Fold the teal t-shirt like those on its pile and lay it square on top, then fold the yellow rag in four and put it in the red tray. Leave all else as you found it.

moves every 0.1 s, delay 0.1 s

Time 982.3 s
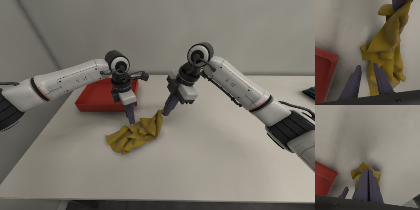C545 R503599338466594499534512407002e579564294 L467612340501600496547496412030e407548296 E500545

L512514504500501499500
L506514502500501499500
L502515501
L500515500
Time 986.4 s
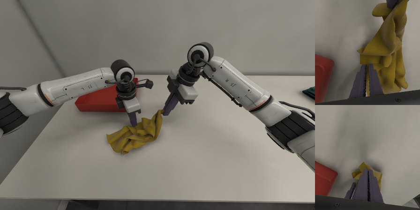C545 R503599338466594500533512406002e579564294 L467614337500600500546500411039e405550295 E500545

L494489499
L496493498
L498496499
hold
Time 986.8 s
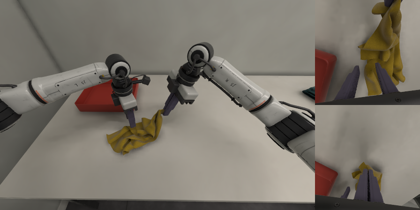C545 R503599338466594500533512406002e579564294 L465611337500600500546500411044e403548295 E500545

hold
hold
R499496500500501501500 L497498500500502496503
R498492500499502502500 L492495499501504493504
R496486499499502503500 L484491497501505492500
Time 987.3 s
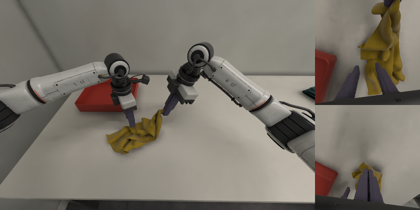C545 R503598338465594500532512406002e579563294 L464610337504600500544499410044e399548293 E500545

R494482498499503503500e496498502 L478488495501506492500
R493477498499503503500 L473485494501506492503
R492475498498502503500 L471484494500505491505
R492474498499502503500 L471483494500505492500
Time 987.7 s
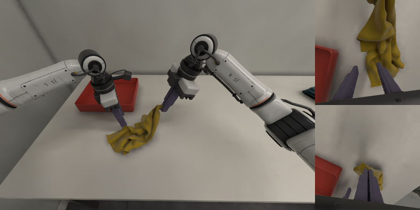C545 R500589338461592500527511405002e577561296 L454604335516599502536496407053e385547283 E500545

R493476498499503503500e499487505 L472484494500506492500
R494475497498503503500e500486505 L477485494500506492500
R494474497498502503500e501483505 L483487495501505492500
R493472496499502503500e502480505 L488490496501505492500
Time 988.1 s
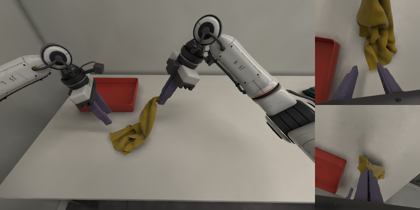C545 R497578337457590499523510403002e577555298 L443597332528596501527493404053e376546274 E500545

R493470495499503503500e499481505 L492491497502504493503
R492468494498503503500e499481504 L494492497502504493500
R491467494498502503500e500475504 L495492496502504493504
R492467493498502503500 L495492497502504493500
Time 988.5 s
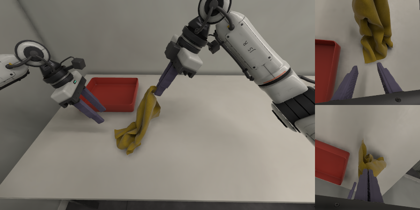C545 R494564334453588499519509402002e577545300 L440593330539592501520493402057e371545268 E500545

R492467493499502503500 L495492497502505493500
R492468493499502503500e495481503 L496493497502505493500
R492469494498503503500e499475502 L496493497502504493500
R493471494498503503500e501477500 L497493497502504493500
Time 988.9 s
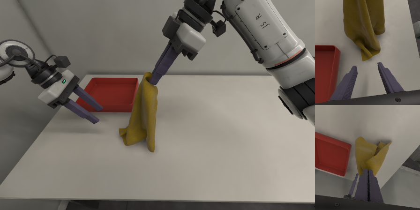C545 R490550331449586499515508402002e576536301 L438590329549587501512495401057e369546263 E500545

R494474494499502503500e499484500 L497494498502504493500
R494478495499502503500e495491501 L499495498503504493500
R495482496498503503500e498493500 L499496498503504493503
R497487497498503503500e499497500 L500496498502504493500
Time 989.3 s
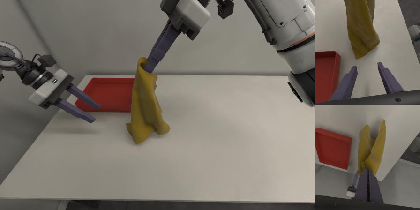C545 R488540329446584499511506401002e575530301 L437587328558581502506498400057e367546259 E500545

R498491498499502503500e501499500 L500497500502504493500e498498497
R499497500499501502500 L500499500
R500499500
hold
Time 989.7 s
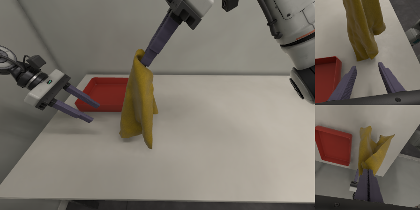C545 R487536328443582499508505400002e575530301 L437586328564577501501500400060e366545258 E500545

R500500500
hold
hold
hold
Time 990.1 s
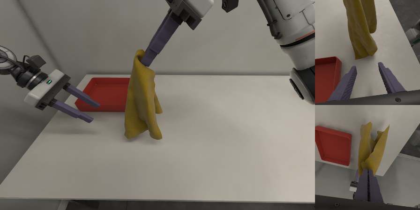C545 R487536328443582499508505400002e575530301 L437586328564577501501500400060e366545258 E500545

hold
hold
hold
hold
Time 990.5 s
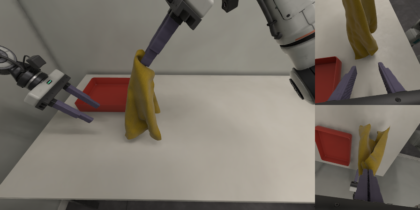C545 R487536328443582499508505400002e575530301 L437586328564577501501500400060e366545258 E500545

hold
hold
hold
hold
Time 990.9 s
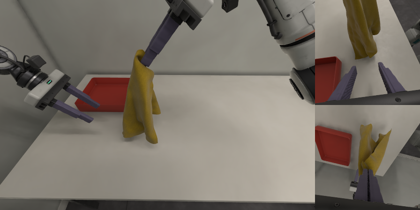C545 R487536328443582499508505400002e575530301 L437586328564577501501500400060e366545258 E500545

hold
hold
hold
hold
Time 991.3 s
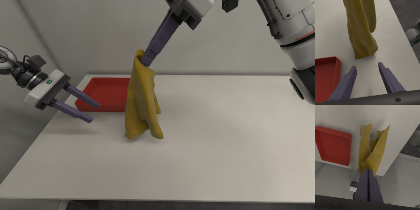C545 R487536328443582499508505400002e575530301 L437586328564577501501500400060e366545258 E500545

hold
hold
hold
hold
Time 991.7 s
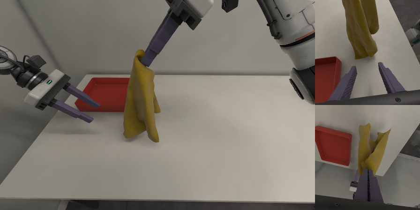C545 R487536328443582499508505400002e575530301 L437586328564577501501500400060e366545258 E500545

hold
hold
hold
hold
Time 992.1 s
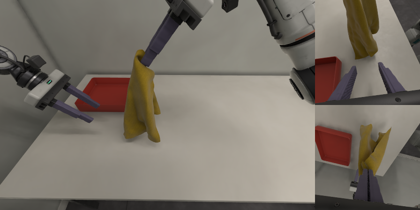C545 R487536328443582499508505400002e575530301 L437586328564577501501500400060e366545258 E500545

hold
hold
hold
hold
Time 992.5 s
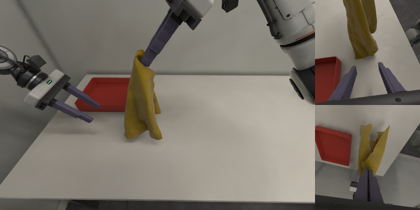C545 R487536328443582499508505400002e575530301 L437586328564577501501500400060e366545258 E500545

hold
hold
hold
hold
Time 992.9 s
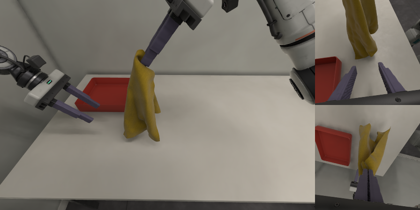C545 R487536328443582499508505400002e575530301 L437586328564577501501500400060e366545258 E500545

hold
hold
hold
hold
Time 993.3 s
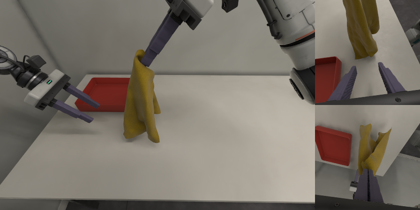C545 R487536328443582499508505400002e575530301 L437586328564577501501500400060e366545258 E500545

hold
hold
hold
hold
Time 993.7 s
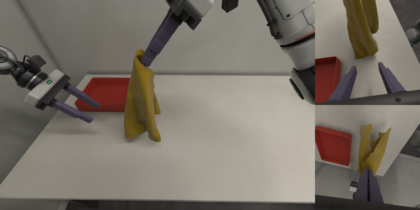C545 R487536328443582499508505400002e575530301 L437586328564577501501500400060e366545258 E500545

hold
hold
hold
hold
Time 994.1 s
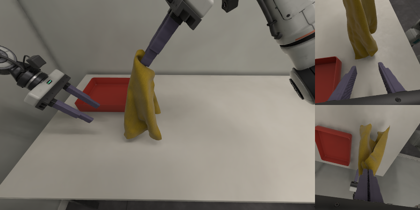C545 R487536328443582499508505400002e575530301 L437586328564577501501500400060e366545258 E500545

hold
R500500500505494500500
R500500500509487500500
R500500500512483500500
